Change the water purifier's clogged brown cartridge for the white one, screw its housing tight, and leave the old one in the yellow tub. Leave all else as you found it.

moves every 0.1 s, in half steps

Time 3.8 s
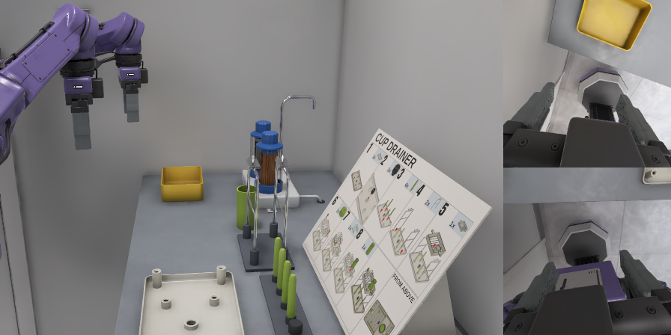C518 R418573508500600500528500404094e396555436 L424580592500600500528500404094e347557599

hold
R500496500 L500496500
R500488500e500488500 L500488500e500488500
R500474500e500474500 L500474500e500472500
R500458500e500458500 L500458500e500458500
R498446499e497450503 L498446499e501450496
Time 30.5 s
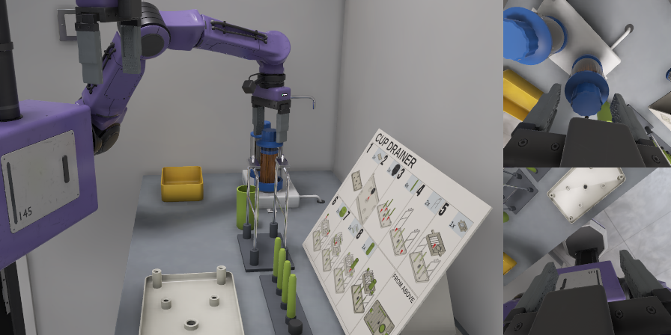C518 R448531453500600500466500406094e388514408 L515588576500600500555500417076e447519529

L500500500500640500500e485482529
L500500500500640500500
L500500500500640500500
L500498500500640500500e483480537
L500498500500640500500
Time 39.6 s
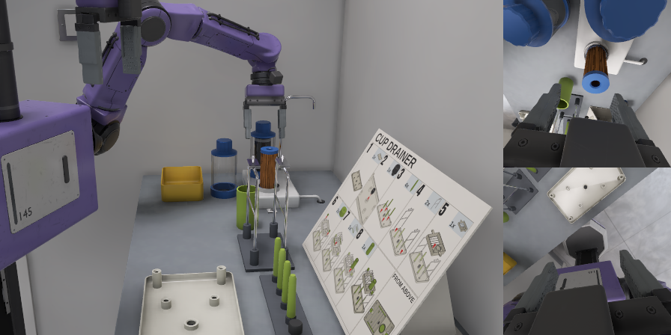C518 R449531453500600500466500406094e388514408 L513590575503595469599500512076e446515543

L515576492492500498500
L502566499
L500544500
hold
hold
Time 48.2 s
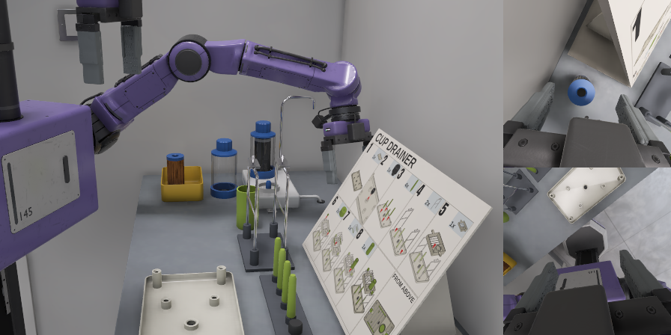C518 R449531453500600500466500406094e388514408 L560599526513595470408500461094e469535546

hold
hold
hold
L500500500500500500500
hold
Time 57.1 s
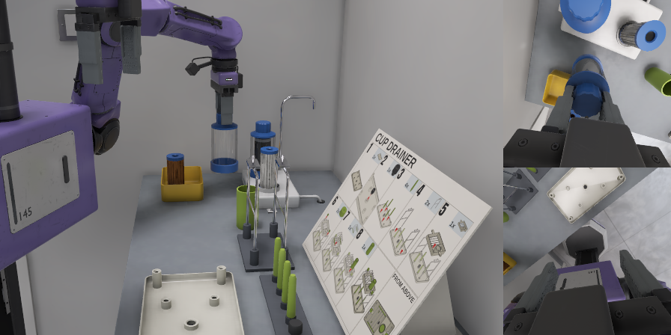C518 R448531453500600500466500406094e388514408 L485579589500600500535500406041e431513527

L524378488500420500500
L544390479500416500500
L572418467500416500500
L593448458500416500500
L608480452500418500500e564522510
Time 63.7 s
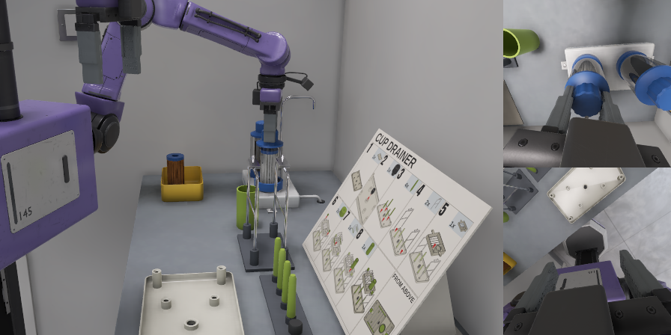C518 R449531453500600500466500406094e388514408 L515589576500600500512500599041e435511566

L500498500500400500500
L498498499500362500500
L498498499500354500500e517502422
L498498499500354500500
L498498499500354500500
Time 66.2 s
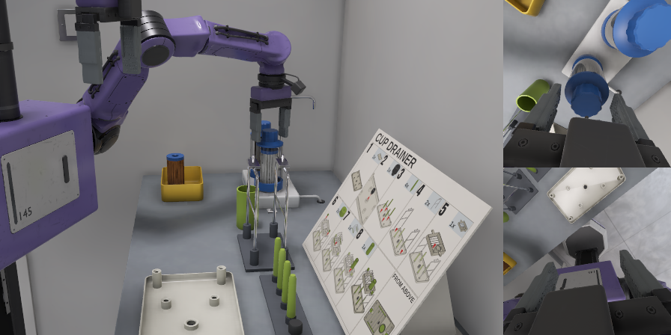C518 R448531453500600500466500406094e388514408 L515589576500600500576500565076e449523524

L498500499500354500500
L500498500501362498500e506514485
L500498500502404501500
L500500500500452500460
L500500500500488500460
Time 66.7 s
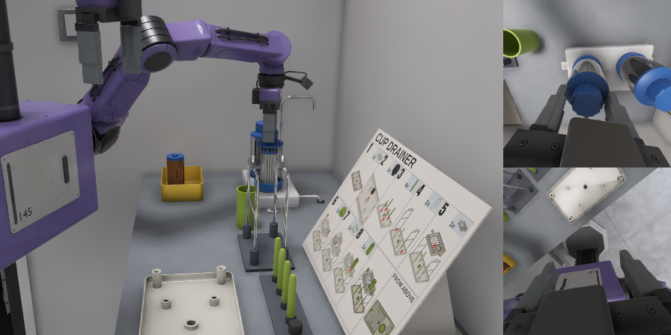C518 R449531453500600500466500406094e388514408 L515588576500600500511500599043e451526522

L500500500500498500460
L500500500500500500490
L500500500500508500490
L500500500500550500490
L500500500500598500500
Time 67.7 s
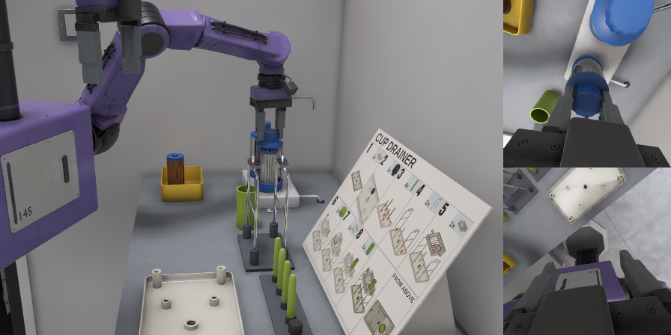C518 R449531453500600500466500406094e388514408 L515589576500600500598500520040e447519529

L498500499499646502500
L498500499499646502500
L498500499499646502500e488486526
L498500499499646502500
L498500499499644502500
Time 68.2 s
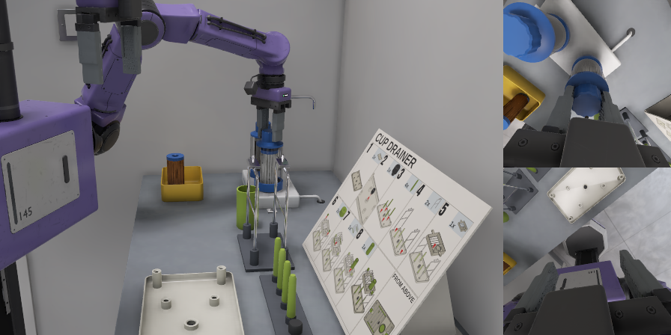C518 R449531453500600500466500406094e388514408 L515589576501600500560500420040e443515535

L498500499499644502500e484482539
L498500499501646502500
L498500499501646502500
L498500499501646502500
L498500499501646502500e483488551
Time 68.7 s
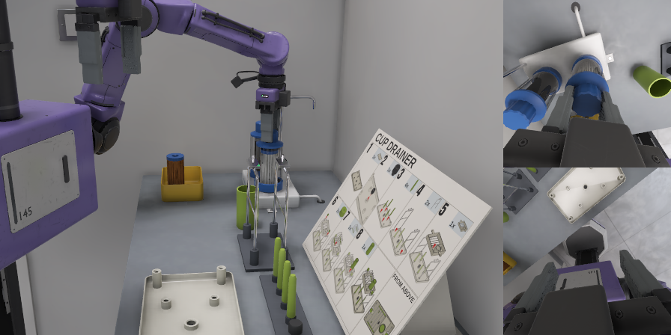C518 R449531453500600500466500406094e388514407 L515589576500600500454500411040e440511546

L498500499502646501500e491494531
L498500501502646501500e497498510
L498500501502644501500e499500502
L498500501502644501500e499500502
L498500499502646501500e499500504
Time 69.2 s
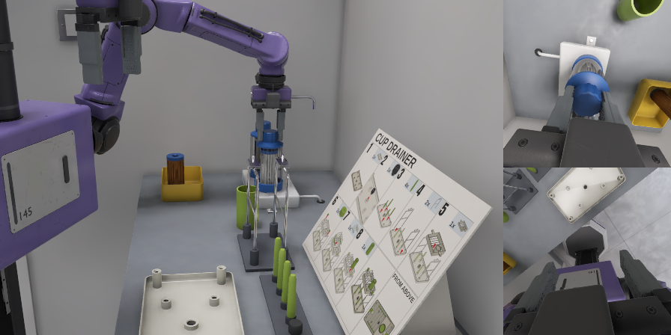C518 R449531453500600500466500406094e388514408 L515589576500600500400500503040e438510551

L498500499502646501500e499500504
L500500500502646501500e498500506
L499500502502646501500e495498526
L499500502500646500500
L499500502500646500500e485498566
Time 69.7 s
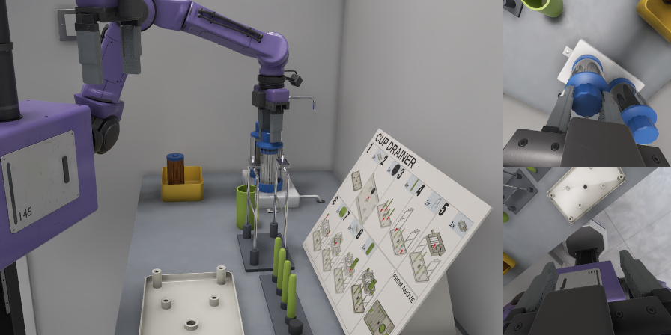C518 R448531453500600500466500406094e388514408 L515589576500600500460500592040e437510556

L500500500500636500500
L500500500500596500500
hold
hold
hold
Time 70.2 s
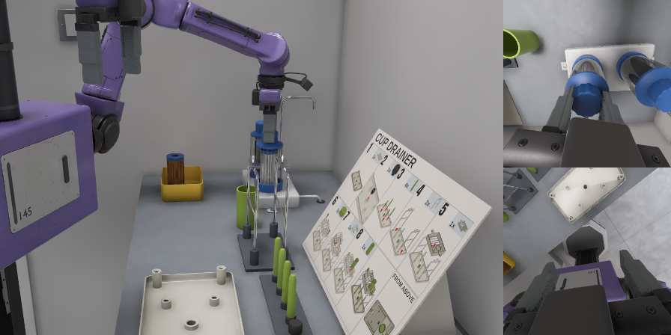C518 R448531453500600500466500406094e388514408 L515589576500600500512500599040e435510566

hold
L500500500500450500536
L500500500500400500500e511496441
L500500500500362500500
L501498498502356501500
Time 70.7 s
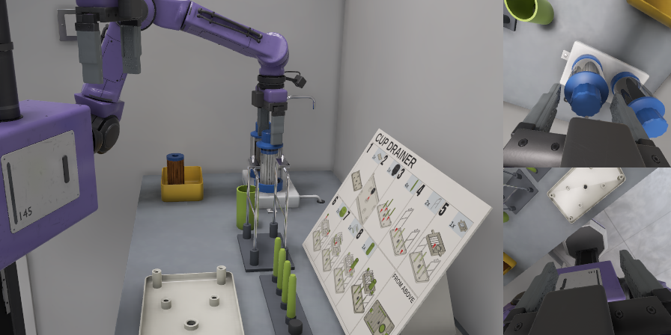C518 R449531453500600500466500406094e388514408 L515589576500600500455500589076e437510558

L499498498502356501500e519506426
L500500500500356500500
L500500500501354498500e520514433
L500500500500354500500
L500500500500354500500e521520442
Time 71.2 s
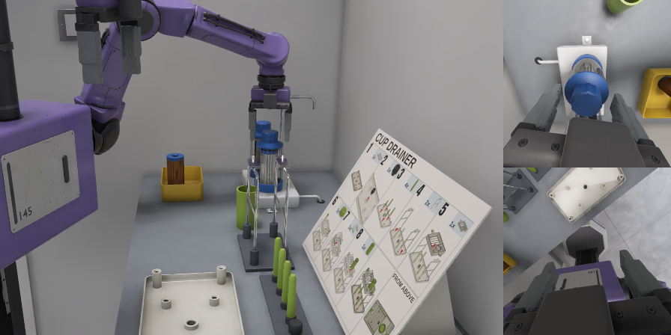C518 R448531453500600500466500406094e388514408 L515589576500600500400500498076e441512543

L500500500500356500500
L499500502500356500500
L500500500500356500500e519522458
L500500500500354500500
L500500500500354500500
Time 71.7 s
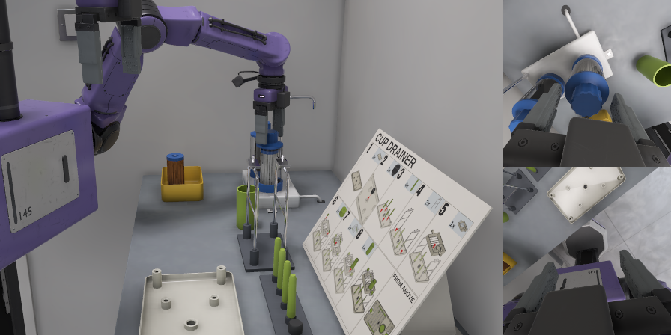C518 R448531453500600500466500406094e388514408 L515589576500600500459500409076e445517532

L498500499500354500500e516522467
L498500501500356500500
L500500500500356500500
L500500500500354500500e515520477
L500500500500354500500
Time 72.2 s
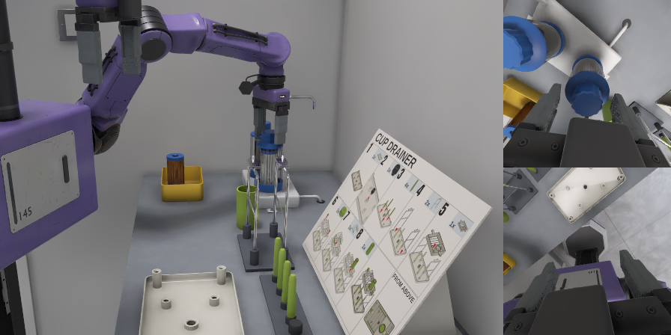C518 R448531453500600500466500406094e388514408 L515589576500600500564500423076e448521526

L500500500500354500500
L500500500500356500500
L500498500500354500500
L500500500500354500500e498498501
L500500500501354498500
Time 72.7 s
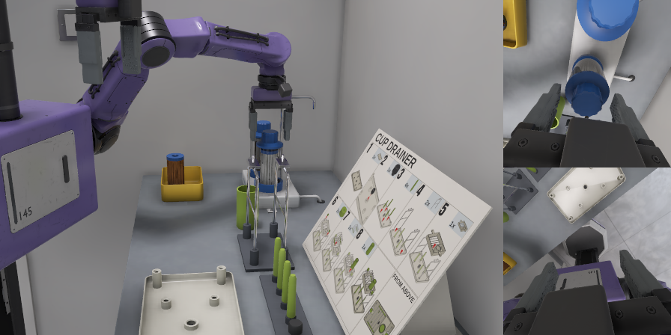C518 R449531453500600500466500406094e388514408 L515589576500600500597500525076e450524524

L500500500501354498500
L500500500500354500500e498500499
L500500500500354500500
L500498500500364500500
L500500500500406500500
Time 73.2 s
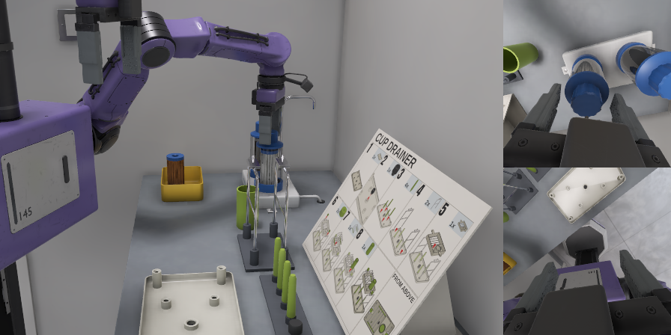C518 R448531453500600500466500406094e388514408 L515589576500600500522500597076e450524524

L498500499500452500460
L500500500500486500460
L500500500500498500460
L500498500500502500460
L500498500500510500500
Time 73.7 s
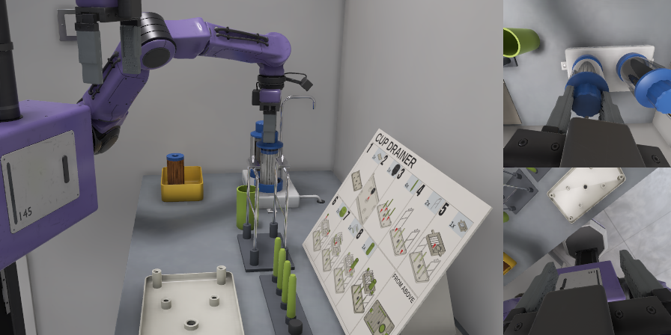C518 R448531453500600500466500406094e388514408 L515589576500600500511500599040e450524524

L500500500500550500500
L500500500500598500500e493490510
L500500500500632500500
L500500500500644500500
L500500500500644500500e488482519
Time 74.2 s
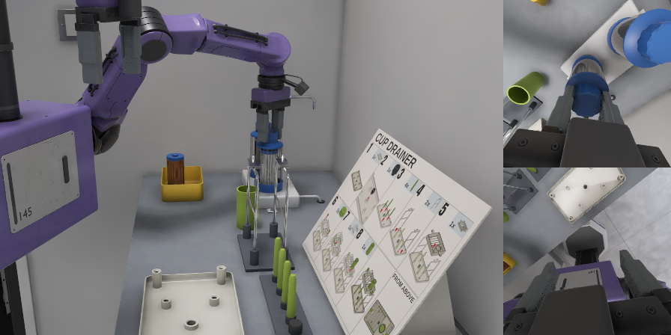C518 R448531453500600500466500406094e388514408 L515589576500600500580500561040e448522526

L500500500500646500500
L499500498500646500500
L499500498500646500500e486480527
L499500498499646502500
L499500498499646502500
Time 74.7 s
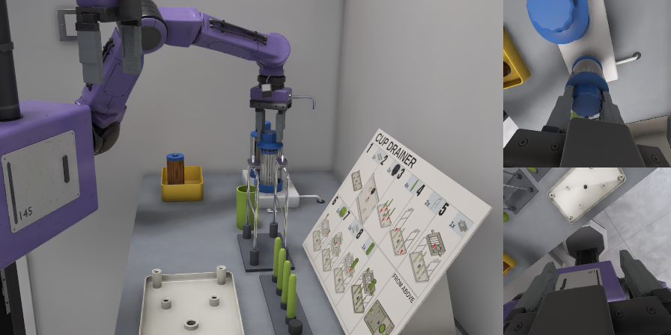C518 R449531453500600500466500406094e388514408 L515590576500600500589500455040e445517532

L498500499499646502500e484480539
L498500499499646502500
L498500499499646502500
L496500499499646502500
L496500499501646502500e483484551
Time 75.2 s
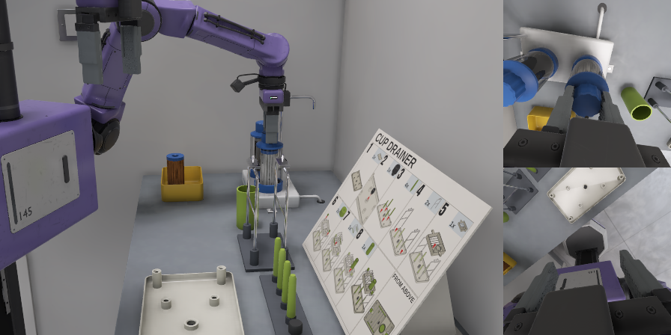C518 R449531453500600500466500406094e388514408 L515590576501600500497500400040e441512542

L496500499501646502500
L498500499501646502500e488492540
L498500501501644502500e493496525
L498500501502644501500e497498510
L498500501502646501500e498498506
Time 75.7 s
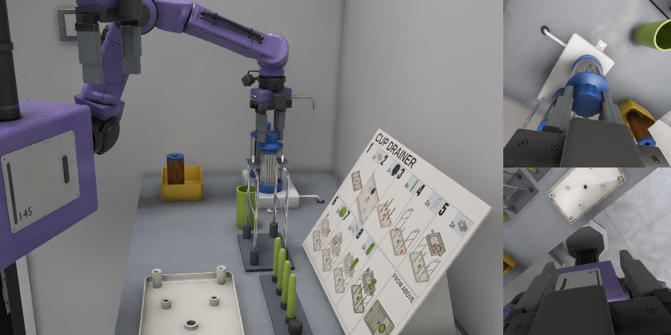C518 R449531453500600500466500406094e388514408 L515590576500600500409500459040e438511551

L498500501502646501500e498500506
L498500501502646501500e499500504
L499500502502646501500e499500504
L499500502502646501500e499500502
L499500502502646501500e494498519
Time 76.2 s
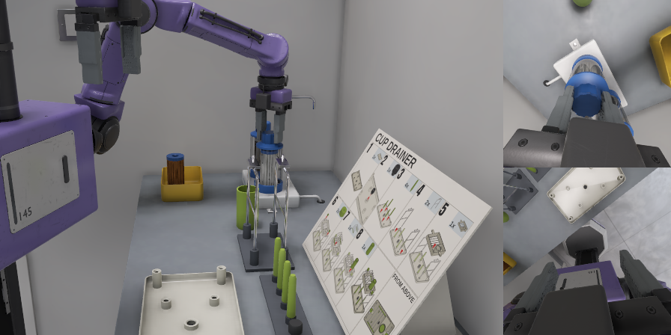C518 R448531453500600500466500406094e388514408 L515590576500600500424500565040e438510552

L499500502502646501500
L499500502500646500500
L499500502500636500500
L500498500500594500500e490502547
L500498500500548500500
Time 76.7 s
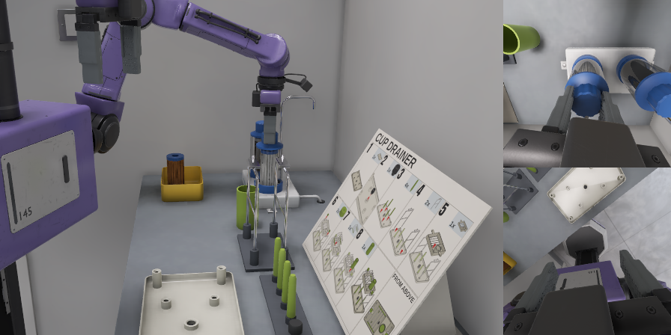C518 R448531453500600500466500406094e388514408 L515590576500600500510500600040e435510566

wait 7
L500496500
hold
hold
L500496500500452500536
L500496500500414500500
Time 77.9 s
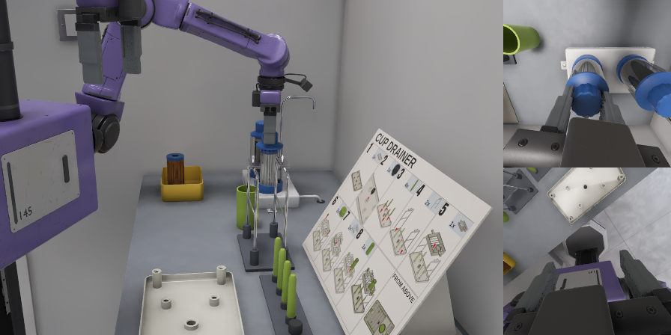C518 R449531453500600500466500406094e388514407 L515590576500600500498500600058e435510565

L500496500500418500500
L501500498500456500460
L500502500500488500460
L500502500500498500460
L498500499500500500460
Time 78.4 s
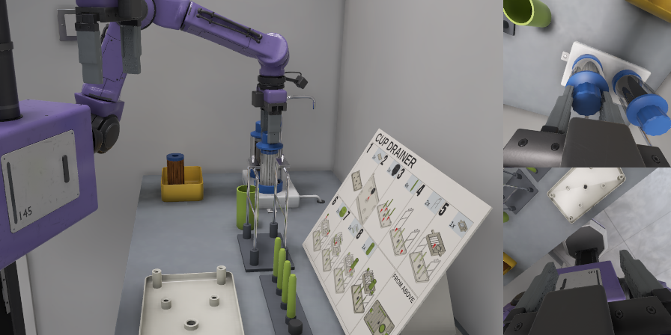C518 R448531453500600500466500406094e388514407 L515590576500600500470500596041e436510560

hold
hold
L498500499500508500500e499500496
L498500499500548500500e497502518
L498500499500584500500
L498500499500578500500
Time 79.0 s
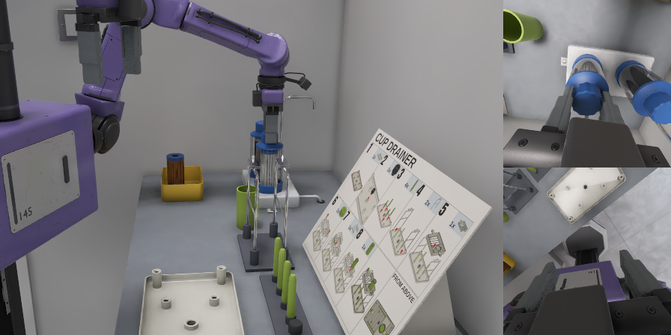C518 R449531453500600500466500406094e388514408 L515590576500600500500500600041e436510562

L498500499500544500500
hold
hold
hold
L498500499500456500535
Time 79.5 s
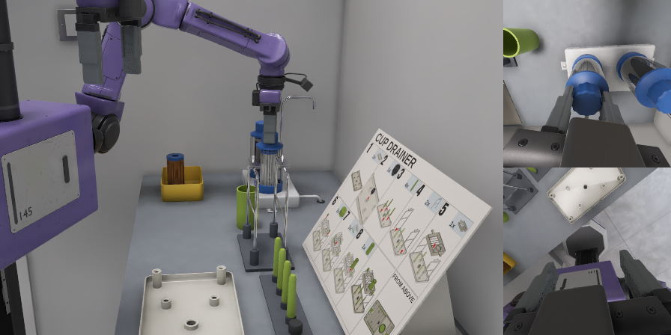C518 R449531453500600500466500406094e388514408 L515590576500600500510500599041e435510565

L498500499500418500500
L500500500500420500500e510498451
L501500498500458500460
L502500501500488500460
L500500500500500500460
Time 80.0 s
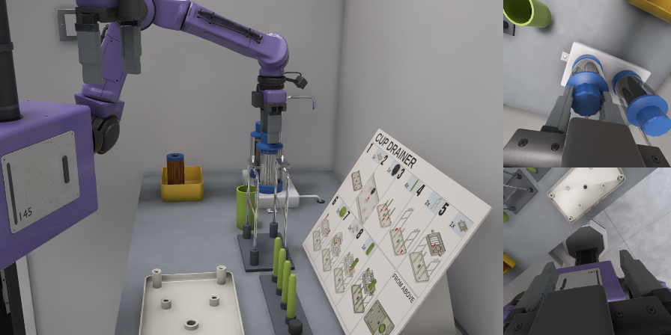C518 R449531453500600500466500406094e388514408 L515590576500600500470500596041e436510558

L500500500500502500460
L500500500500508500500
L500500500500548500500
L500500500500584500500
L500500500500578500500
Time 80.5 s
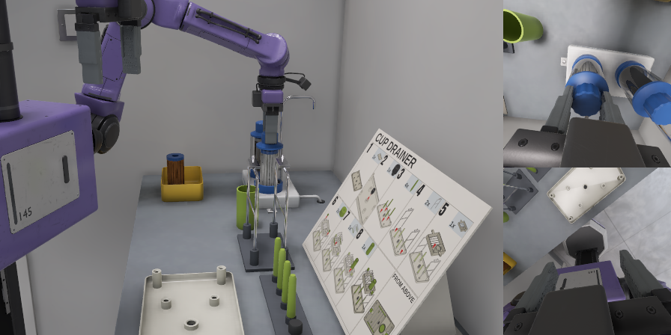C518 R448531453500600500466500406094e388514408 L515590576500600500499500600041e436510562

L500500500500546500500
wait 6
L500502500
hold
hold
L500502500500508500524
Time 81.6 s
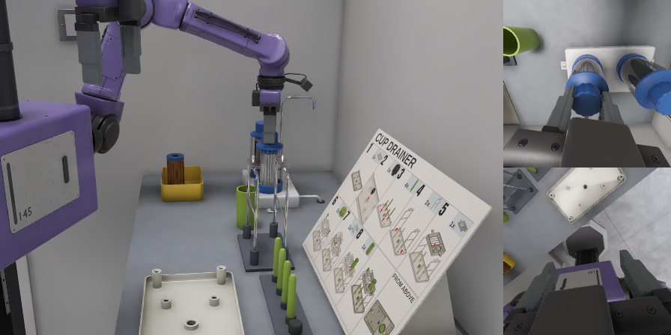C518 R448531453500600500466500406094e388514408 L515590576500600500509500600040e435511565

hold
hold
hold
L500494500500502500530
L500474500500500500500e496494484
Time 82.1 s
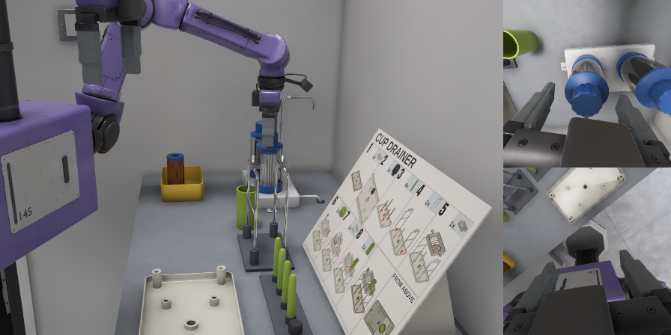C518 R448531453500600500466500406094e388514408 L515590576500600500512500599094e435511566

L498448499500494500500e491490468
L490414497500470500500e483486443
L477392493500444500500e474484426
L448394487500420500500e459484392
L422416481502410501500e450492371
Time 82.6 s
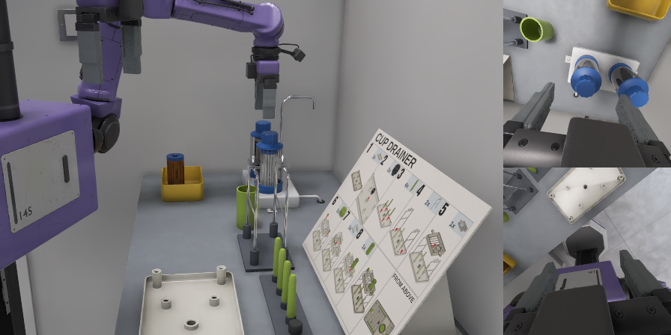C518 R449531453500600500466500406094e388514408 L509570575500600500477500597094e430508553

L416446480500412500500e450502377
L430470484500424500500e461508405
L457488490499450502500
hold
L496502501
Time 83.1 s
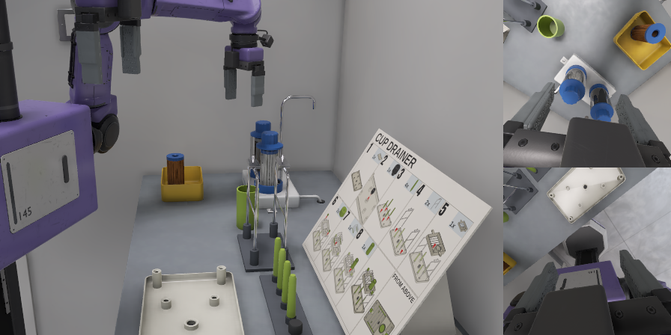C518 R448531453500600500466500406094e388514408 L498565572500600500439500579094e422508534

hold
L498500499500500500500
L498500499
hold
hold
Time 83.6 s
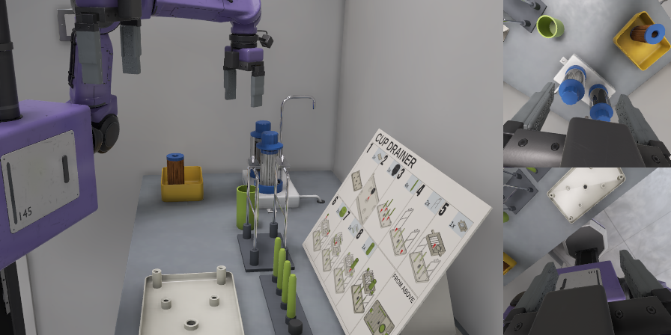C518 R448531453500600500466500406094e388514408 L498565572500600500438500579094e422508534

hold
hold
L500500500
hold
hold
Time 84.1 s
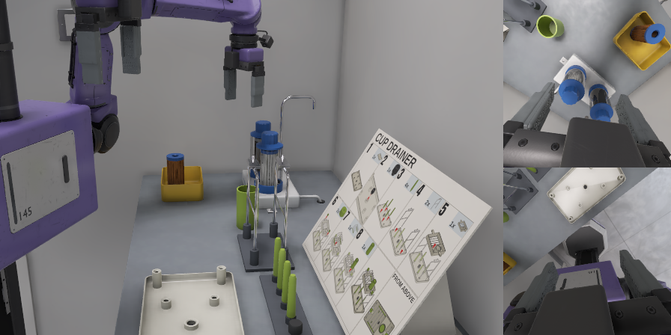C518 R448531453500600500466500406094e388514408 L498565572500600500438500579094e422508535

done
